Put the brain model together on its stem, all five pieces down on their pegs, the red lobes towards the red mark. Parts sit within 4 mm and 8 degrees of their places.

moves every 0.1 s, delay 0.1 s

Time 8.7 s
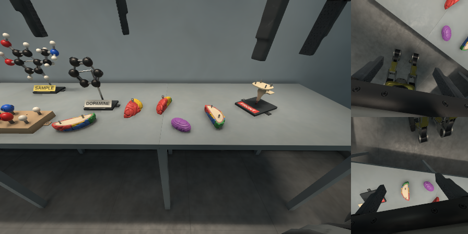C537 R547513309500600500406500465110e598478262 L464505311500600500593500536110e438470247

hold
R500498500 L500498500
R500492500e500492500 L500492500e500492500
R500485500e500484500 L500485500e500484500
R500479500e500479500 L500479500e500480500
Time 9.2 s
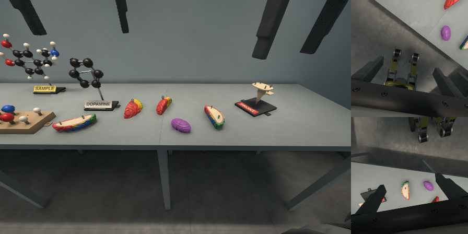C537 R547512309500600500406500465110e598478262 L464505311500600500593500536110e438470247

R500475500e499478500 L500475500e501480501
R500475500e499478500 L500475500e501479501
R500477500e499479500 L500477500e501479500
R500479500e500480500 L500480500e500480500
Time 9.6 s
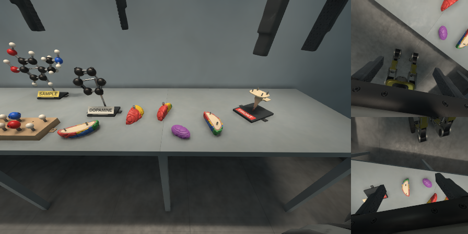C537 R547511309500600500406500465110e597477262 L464503311500600500593500536110e438470248

R500481500e500480500 L500481500e500480500
R500482500e501480500 L500482500e499480500
R500480500e500480500 L500480500e500480500
R500480500e500480500 L500480500e500480500
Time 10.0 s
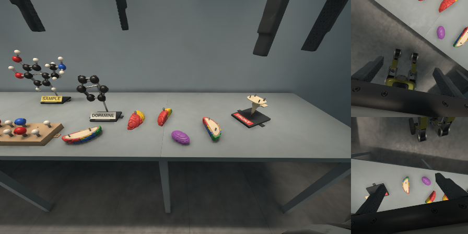C537 R547511309500600500406500465110e597477262 L464503311500600500593500536110e438470248

R500481500e500480500 L500481500e500480500
R500484500e502481500 L500484500e498479499
R500490500e503485500 L500490500e498482498
L500496500
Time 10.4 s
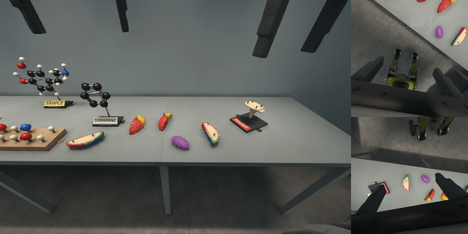C537 R547513309500600500406500465110e598478262 L464505311500600500593500536110e438470247

hold
hold
hold
hold
B502500500
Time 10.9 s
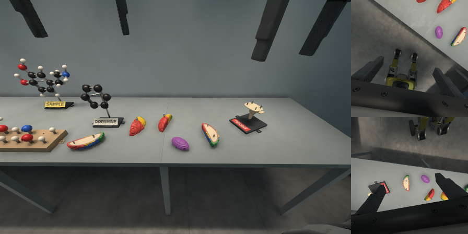C537 R547513309500600500406500465110e598478262 L464505311500600500593500536110e438470247

B512500500
B527500500
B541500500
B551500500
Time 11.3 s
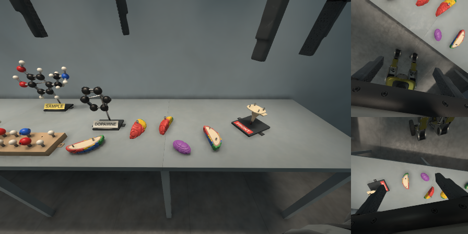C537 R547513309500600500406500465110e598478262 L464505311500600500593500536110e438470247

B556500500
B556500500
B550500500
B539500501
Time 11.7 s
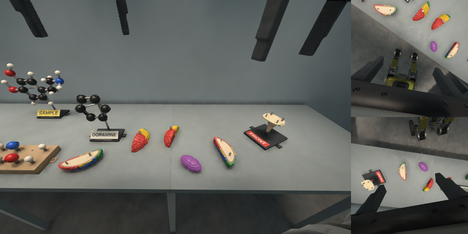C537 R547513309500600500406500465110e598478261 L464505311500600500593500536110e438470247

B525500501
B510500500
hold
hold
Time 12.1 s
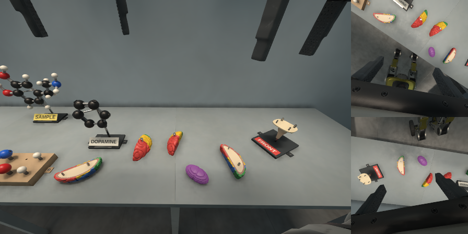C537 R547513309500600500406500465110e598478262 L464505311500600500593500536110e438470247

hold
hold
hold
hold
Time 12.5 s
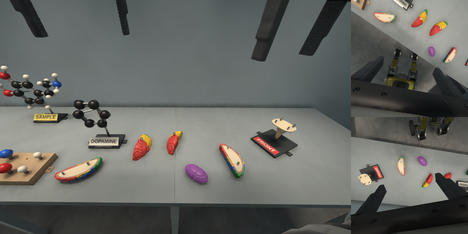C537 R547513309500600500406500465110e598478262 L464505311500600500593500536110e438470247

R504506499500501500500e508507503
R510514499500502500500e514514503
R519526498500504500500e522521499
R526536496500506500500e528529496
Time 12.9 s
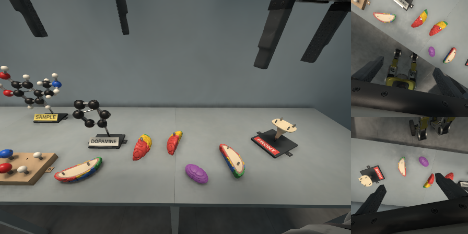C537 R552519309500600500405500468110e604483262 L464505311500600500593500536110e438470247

R532545495500508500500e533539495
R534550495500509500500e534548495
R530550496500508500500e529548494
R526548497500508499500e519535487
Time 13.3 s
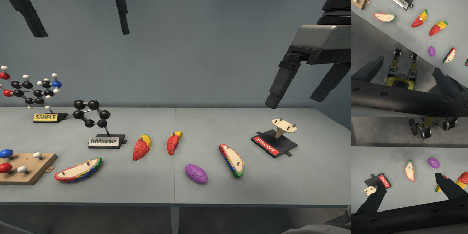C537 R565540307499600500402499480110e618503260 L464505311500600500593500536110e438470247

R524549497500509499500e510517475
R524554496500511499500e504505469
R521558496500513500500e501500474
R516560498500515500500e499498488
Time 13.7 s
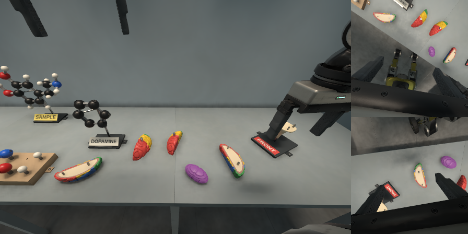C537 R575564306500600500400500496110e620507249 L464505311500600500593500536110e438470247

R506560500500516500500
R494559501499517499500
R479554504500518499500
R466547507500518500500
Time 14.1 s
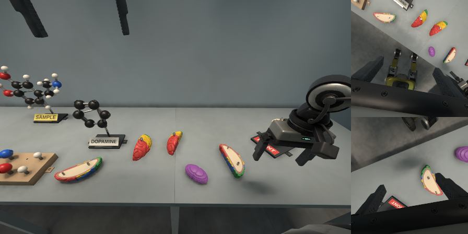C537 R573589306500600500402500521110e621511259 L464505311500600500593500536110e438470247

R456537508500518500500
R449527509501517500500
R445518510501515500500
R442511510500513500500e467574553
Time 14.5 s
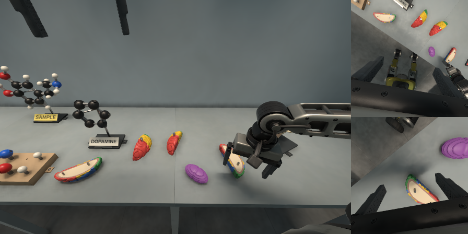C537 R552602310500600500410500544110e618539283 L464505311500600500593500536110e438470247

R440507511500512501500
R441505510501510500500
R448507507500508500500
R460510506500506501500
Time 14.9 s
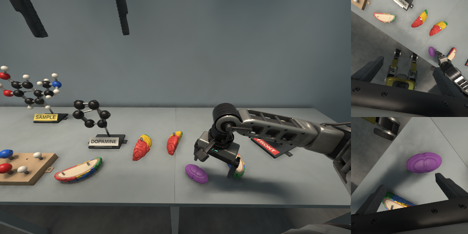C537 R527605314501600500418501558110e597562302 L464505311500600500593500536110e438470247

R474512504500504501500
R487511502
R496508500
hold
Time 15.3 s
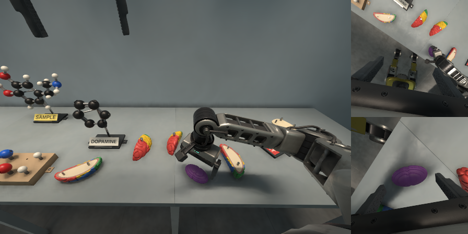C537 R520610316500600500421500561110e590567305 L464505311500600500593500536110e438470247

R500501500
hold
hold
R500503500
R500507500
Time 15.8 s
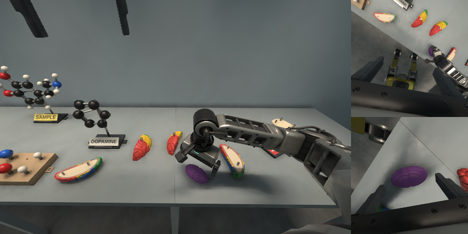C537 R520611316500600500421500561110e590567304 L464505311500600500593500536110e438470247

R501512500
R501516500
R501518500
R500517500
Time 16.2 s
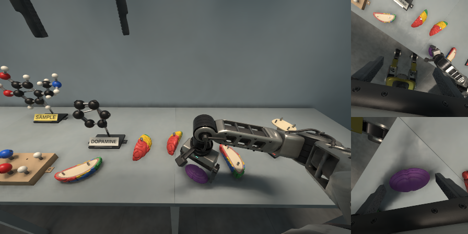C537 R520617316500600500421500561110e591569303 L464505311500600500593500536110e438470247

R500513500
R500508500501500500496
R500504500
R500501500500500500460
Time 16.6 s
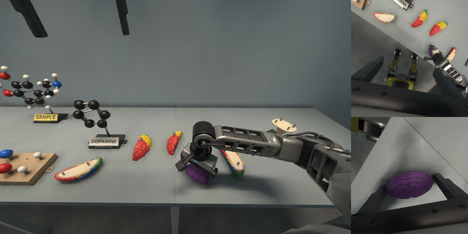C537 R520621316500600500421500561106e591570302 L464505311500600500593500536110e438470247

R500500500500500500460
R500500500500500500490
R500500500500500500490
R500499500500500500490
R501495500500501500500
R503490501500502500500
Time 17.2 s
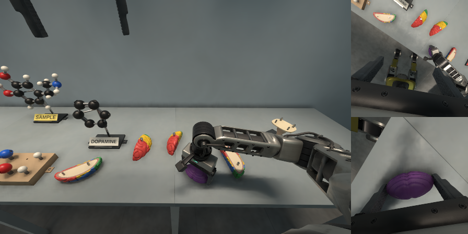C537 R520621316500600500421500561097e591570302 L464505311500600500593500536110e438470247

R508483504500508500500
R515479506500515500500
R526478511500523500500
R535479514500531500500
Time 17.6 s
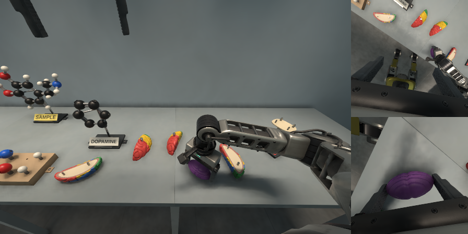C537 R525613318500600500432500573097e597564301 L464505311500600500593500536110e438470247

R541481516500537500500
R543482517499539500500
R544483518500540500500
R544484518500540500500
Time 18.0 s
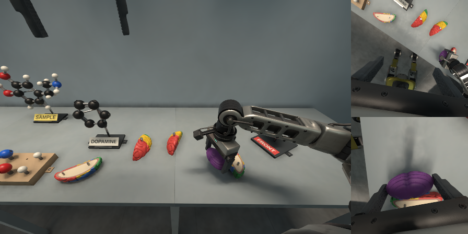C537 R543605325500600500481500598097e610552292 L464505311500600500593500536110e438470247

R544483517500540500500
R544483518500540499500
R544483518500539499500
R544484518500539500500
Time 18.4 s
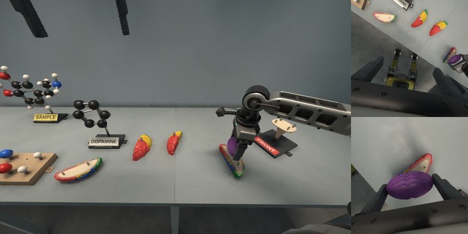C537 R563598333500600500541500591097e617539284 L464505311500600500593500536110e438470247

R544483518501540500500
R545483517500540499500
R544484517500540500500
R544484518500540500500
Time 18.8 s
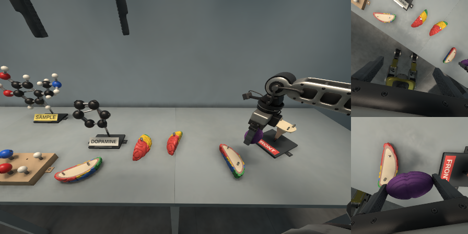C537 R582590340500600500586500551097e620531278 L464505311500600500593500536110e438470247

R544485518500540499500
R544487518500540499500
R544491518501539499500
R544494518501539500500
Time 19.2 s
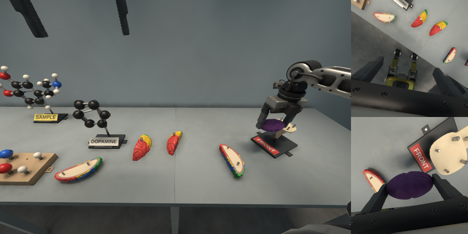C537 R602584348500600500600500492097e620531279 L464505311500600500593500536110e438470247

R543496517500540500500
R543498517500540499500
R543500518500539499500
R541502517500537499500
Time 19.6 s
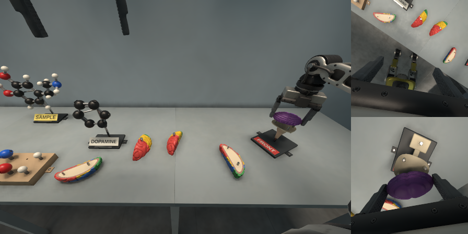C537 R621583356500600500577500437097e616539286 L464505311500600500593500536110e438470247

R534508514500531499500
R526515511500524499500
R516520507500515499500
R508522505500507499500
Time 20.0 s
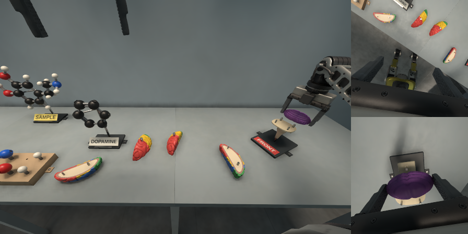C537 R635588361499600500543500410097e610544294 L464505311500600500593500536110e438470247

R504518502
R501512501
R500506500
hold
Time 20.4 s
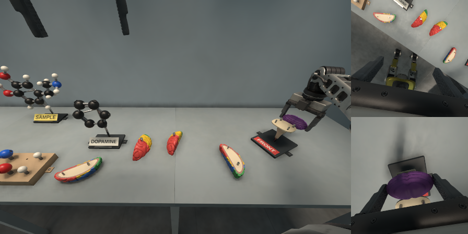C537 R636595362500600500540500408097e609546295 L464505311500600500593500536110e438470247

hold
hold
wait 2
R499499502
R498500503500499500500
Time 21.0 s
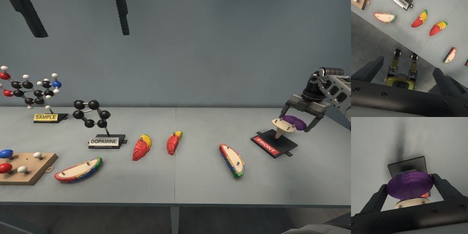C537 R636595362500600500540500408097e609546295 L464505311500600500593500536110e438470247

R498501503
R499501503500499500500
R499502502
R500505500
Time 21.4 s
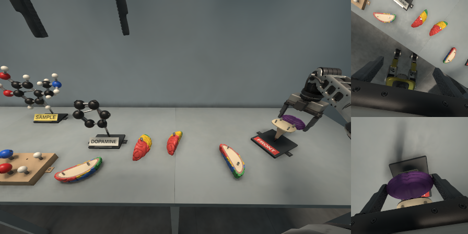C537 R635595363500600500542500409097e608546297 L464505311500600500593500536110e438470247

R500506500
R500505500
R500505500
R500505500
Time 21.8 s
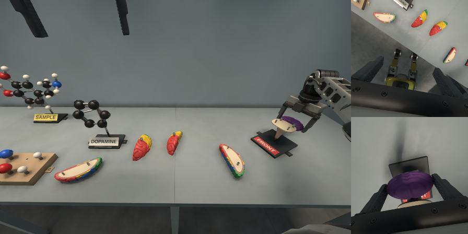C537 R635598363500600500542500409097e608547297 L464505311500600500593500536110e438470247

R500505500
R500505500
R500505500
R500505500
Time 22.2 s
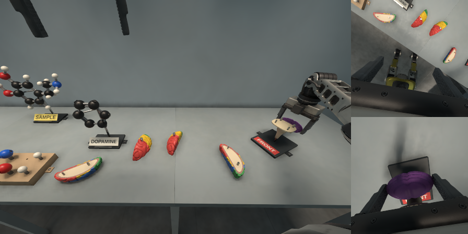C537 R635600363500600500542500409097e608548297 L464505311500600500593500536110e438470247

hold
hold
hold
R500502500500499500513
hold
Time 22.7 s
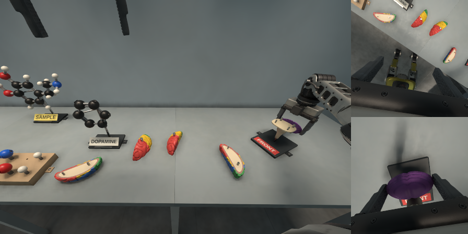C537 R635601363500600500542500409097e608548297 L464505311500600500593500536110e438470247

hold
hold
R500496500
R500492500
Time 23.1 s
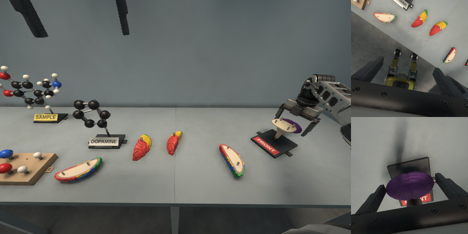C537 R635601363500600500542500409110e608548297 L464505311500600500593500536110e438470247

R497485498500501500500
R492478496
R482476493501502500500
R471479488501503500500
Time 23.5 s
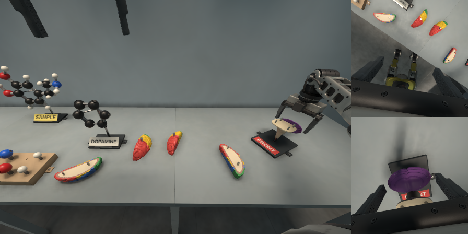C537 R633593362500600500541500409110e612545292 L464505311500600500593500536110e438470247

R460486483500504500500
R451494480499505501500
R446502478499506501500
R445508477500506501500
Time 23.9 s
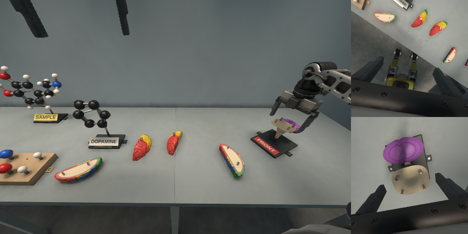C537 R614589355501600501535500406110e619535282 L464505311500600500593500536110e438470247

R446512477500506501500
R446514477500506501500
R446515478500505501500
R447514478500505501500
